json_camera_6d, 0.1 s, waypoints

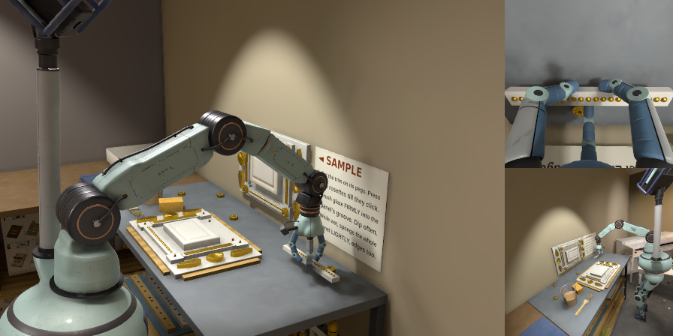R 168 280 1606, -1 96 27, 0 -27 96, 36, tips 0 -25 146, 22 12 146, -24 13 147. Base. Camera 755, 1 -96 -27
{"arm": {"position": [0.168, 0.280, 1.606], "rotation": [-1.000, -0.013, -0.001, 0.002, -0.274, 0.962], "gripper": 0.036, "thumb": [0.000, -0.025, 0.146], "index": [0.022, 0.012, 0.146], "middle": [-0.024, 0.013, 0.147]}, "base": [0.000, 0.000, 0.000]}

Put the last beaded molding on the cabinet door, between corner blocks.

{"arm": {"position": [0.153, 0.266, 1.619], "rotation": [-1.000, -0.017, 0.006, 0.010, -0.272, 0.962], "gripper": 0.021, "thumb": [0.000, -0.021, 0.145], "index": [0.016, 0.010, 0.144], "middle": [-0.015, 0.009, 0.144]}, "base": [0.000, 0.000, 0.000]}
